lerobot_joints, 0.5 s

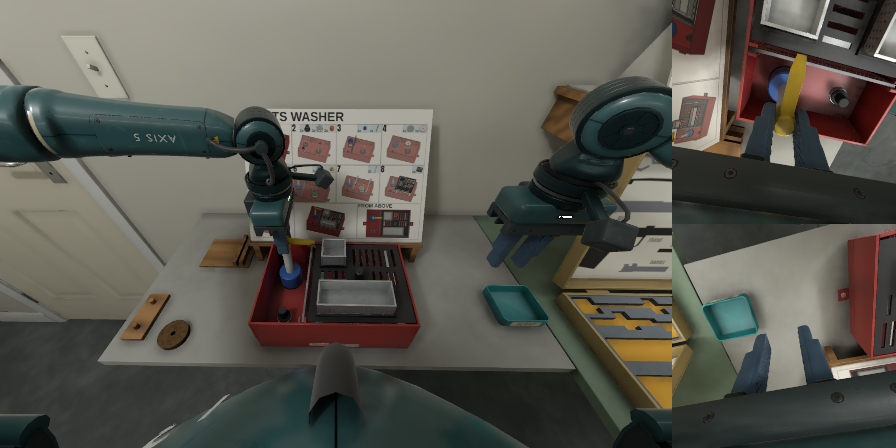R joints 116 69 -100 128 106 -96 59, 339 -271 201, 1 -1 -100, 1 100 -1, 29. L joints 111 32 -107 108 -75 79 -18, 415 101 156, 1 -1 -100, -100 0 -1, 19. Torso joints 364. Base. Head 0 42. Camera 111 0 479, 74 0 -67, 0 -100 0
{"right_j1.pos": 116.2, "right_j2.pos": 69.3, "right_j3.pos": -100.0, "right_j4.pos": 127.6, "right_j5.pos": 105.6, "right_j6.pos": -96.1, "right_j7.pos": 59.0, "right_grip.pos": 26, "left_j1.pos": 110.8, "left_j2.pos": 32.3, "left_j3.pos": -106.6, "left_j4.pos": 108.3, "left_j5.pos": -74.9, "left_j6.pos": 79.5, "left_j7.pos": -17.8, "left_grip.pos": 17, "t1.pos": 363.8, "forward.pos": 0.0, "left.pos": 0.0, "turn_left.pos": 0.0, "pan.pos": 0.0, "tilt.pos": 42.1}

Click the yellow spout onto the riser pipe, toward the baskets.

{"right_j1.pos": 116.3, "right_j2.pos": 69.2, "right_j3.pos": -100.0, "right_j4.pos": 127.4, "right_j5.pos": 105.7, "right_j6.pos": -96.2, "right_j7.pos": 59.0, "right_grip.pos": 26, "left_j1.pos": 110.7, "left_j2.pos": 32.6, "left_j3.pos": -106.7, "left_j4.pos": 108.7, "left_j5.pos": -75.1, "left_j6.pos": 79.3, "left_j7.pos": -17.7, "left_grip.pos": 0, "t1.pos": 363.0, "forward.pos": -0.1, "left.pos": 0.0, "turn_left.pos": 0.0, "pan.pos": 0.0, "tilt.pos": 42.1}
